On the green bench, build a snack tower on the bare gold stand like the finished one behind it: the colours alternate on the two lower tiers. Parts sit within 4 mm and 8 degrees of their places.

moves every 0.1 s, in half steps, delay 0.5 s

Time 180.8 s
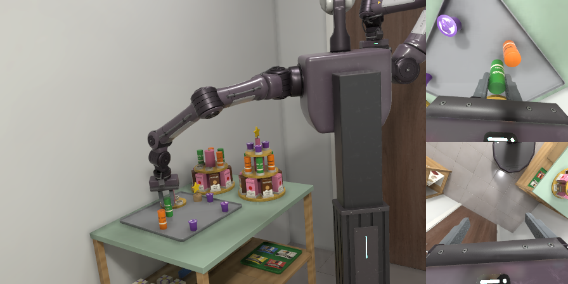C513 R673551729500600500400500499110e712482663 L441657667501598521400500503029e492549616

L545462588e492506518
L545460588
L544460587
L545460588
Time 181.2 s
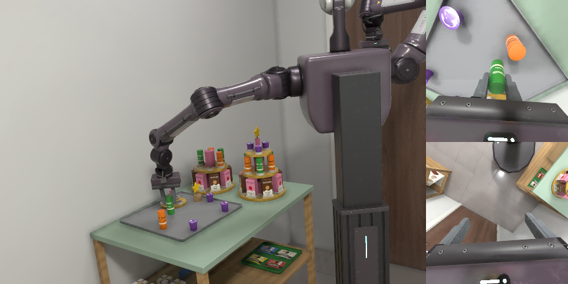C513 R672550729500600500400500499110e712482663 L443655672501598521400500503029e492549616

L546462590
L545464588
L546466590
L546470590
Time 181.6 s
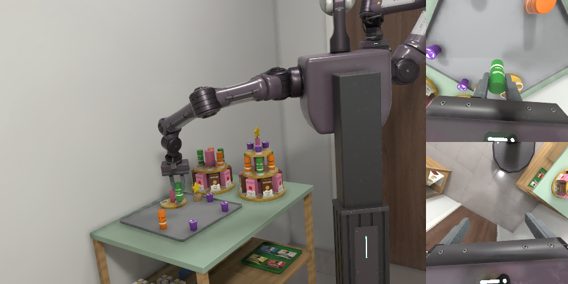C513 R673551729500600500400500499110e711482663 L452648691501598521400500503029e490550620

L547474591
L547476591
L546478590
L546480590
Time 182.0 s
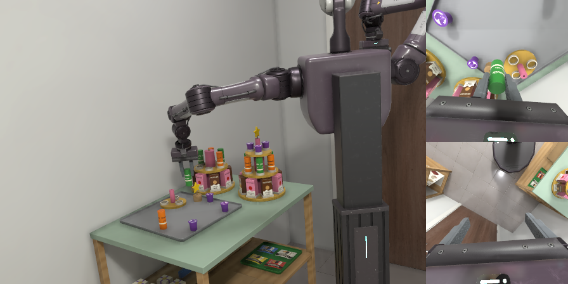C513 R673551729500600500400500499110e711482663 L463639713501598521400500503029e485548634

L541482581e501484581
L535484568e505482570
L525494547e506488550
L517506525501500502500e509496535
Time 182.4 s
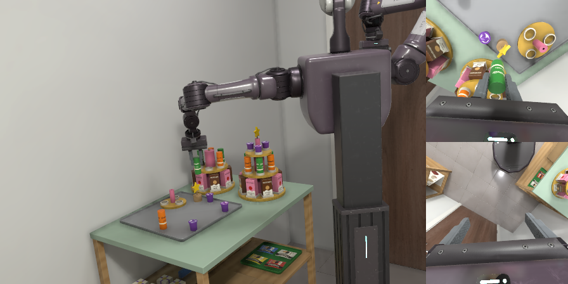C513 R672551729500600500400500499110e711482662 L473634734501598520400500503029e482546651

L508516509e504500520
L503520500e501502513
L502514496e501502507
Le500500506
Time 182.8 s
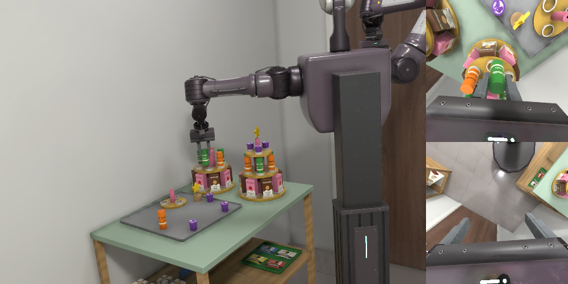C513 R673551729500600500400500499110e712482663 L481631751501598520400500503029e484543666

hold
hold
hold
hold
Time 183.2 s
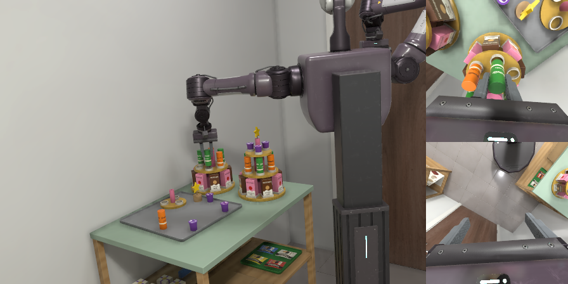C513 R672551729500600500400500499110e712481663 L483634753501598521400500503029e484543668

L502500499
L503502500
L503504500
L503506497
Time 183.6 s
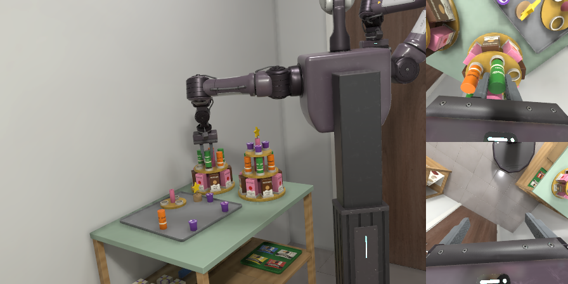C513 R673551729500600500400500499110e712481663 L483635753501598521400500503029e484543668

L502508496
L500508497
L502508499
L503508497
L503506497
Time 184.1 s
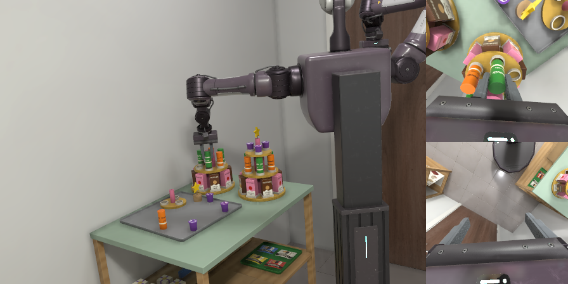C513 R672551729500600500400500499110e712481663 L483636754501598521400500503029e484543669

hold
hold
hold
L502498499500500500510
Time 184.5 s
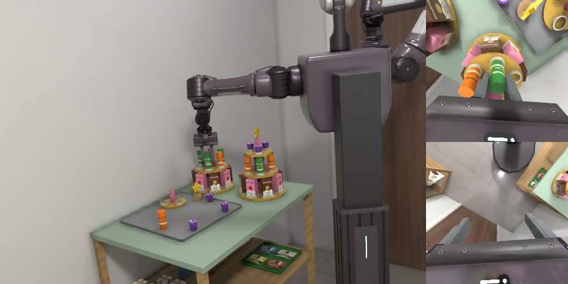C513 R672550729500600500400500499110e712481663 L483638754501598521400500503029e484544669

hold
hold
hold
hold
hold
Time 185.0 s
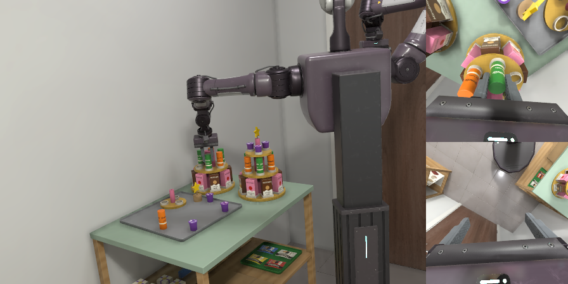C513 R673550729500600500400500499110e712481663 L483639754501598521400500503029e485544670

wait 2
L502474496
L502452496
L502440496
L501442492
L492460478500504500500
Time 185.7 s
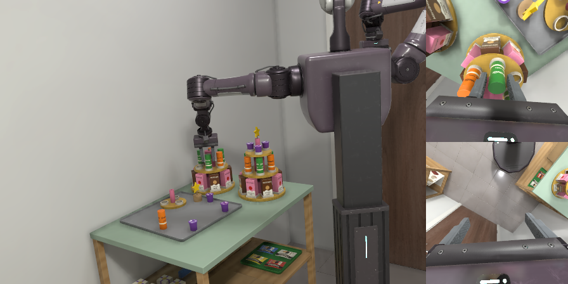C513 R673551729500600500400500499110e712481663 L483639754501598521400500503039e485544670

L482486458500506500509
L469508434500506500500
L459520416500508500500
L457524408500510500500e501520428
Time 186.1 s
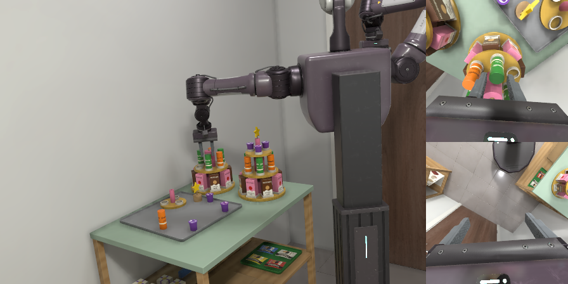C513 R672550729500600500400500499110e712481663 L483629753501598521400500504039e484542666

L457524408500510500500e507522425
L457526408500508500500e509520428
L458526409500510500500e513516433
L460526408498510501500
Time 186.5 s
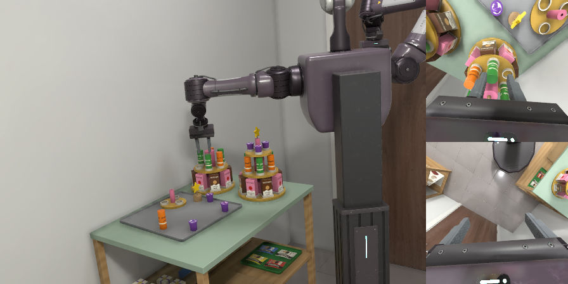C513 R673551729500600500400500499110e712481663 L477628742502598521400500508039e482544653

L457524408498508501500
L456524406500508500500
L457524408500510500500
L457524408500510500500e515504463
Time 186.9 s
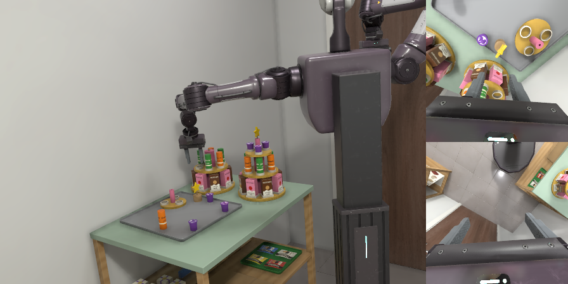C513 R672550729500600500400500499110e712482662 L468633725503598521401500514048e483548640

L457524408500510500500
L458524409500510500500
L457524408498510501500
L457524410500508503500
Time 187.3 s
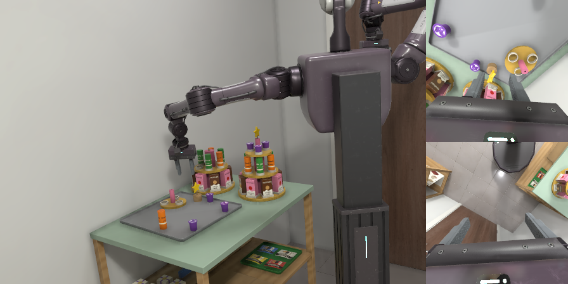C513 R673551729500600500400500499110e712482663 L457640702505598520402500522048e488549625

L458524412501508502500
L463522418500508500500e498504501
L468518430500506500500
L479512452500504500500
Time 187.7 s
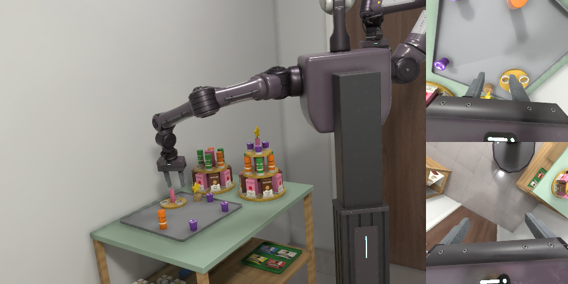C513 R672550729500600500400500499110e712482663 L447646682507598520405501530048e490549619

L487506469498504501500
L495500485
L500498494
hold
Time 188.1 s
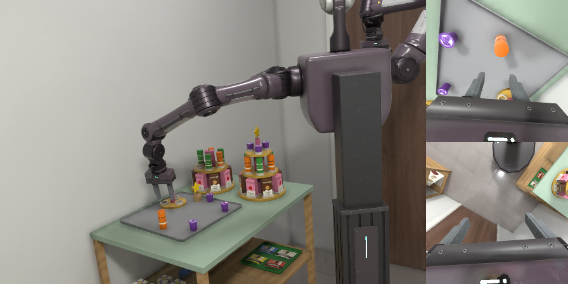C513 R673551729500600500400500499110e712482663 L438650666507598520406500535048e491548618

hold
L502516499
L503536500
L503546500
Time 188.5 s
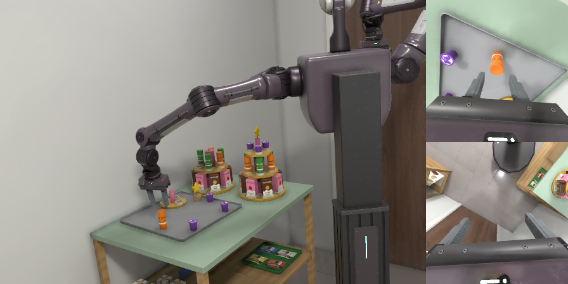C513 R672551729500600500400500499110e712482663 L434653658508598519407500538048e490548619

L502548499
L502538499
L503522497500500500478
L503510497
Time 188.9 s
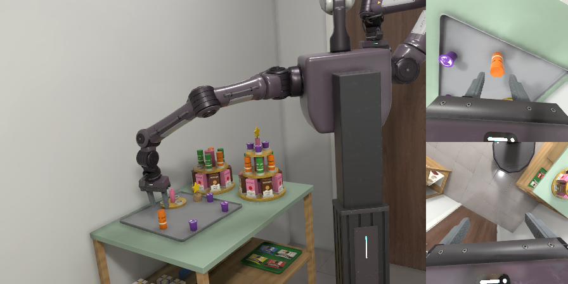C513 R673551729500600500400500499110e712482663 L434655658508598519407500538048e490549620

hold
L503500497
hold
hold
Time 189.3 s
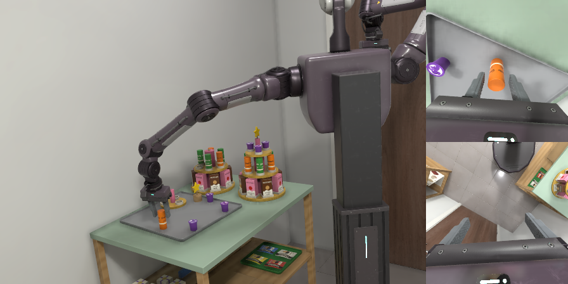C513 R672550729500600500400500499110e712482663 L434665659508598519407500538048e488553624

hold
hold
L502498499501500502496
hold
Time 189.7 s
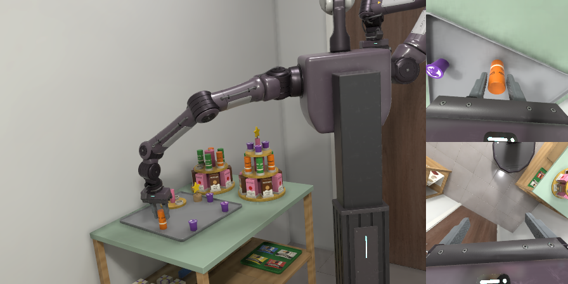C513 R673551729500600500400500499110e712482663 L435666659508598519407500538031e488554625

hold
L503476497
L503456497
L503456497
L503466497
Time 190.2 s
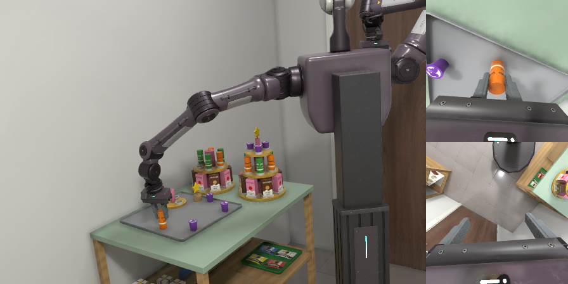C513 R673551729500600500400500499110e712482663 L434666659508598519407500538029e488554625

L502480499
hold
hold
hold
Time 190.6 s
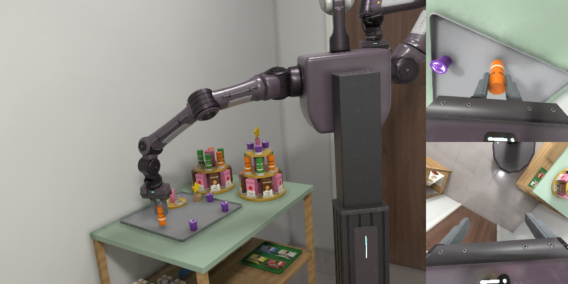C513 R672551729500600500400500499110e712482663 L434660658507598519407500538029e489551622

L510492521
L520484544
L528476569e497504505
L534472587
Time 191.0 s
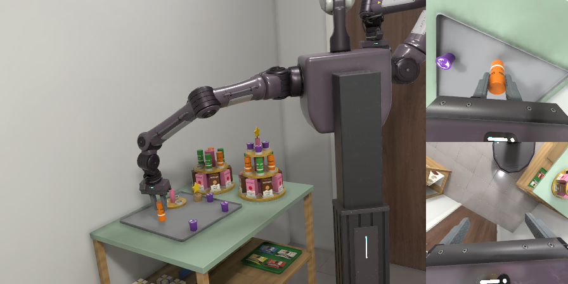C513 R672551729500600500400500499110e712482663 L434657659508598519407500538029e489549621

L536470596
L536468596
L536468596502500499500
L536470596e486502542
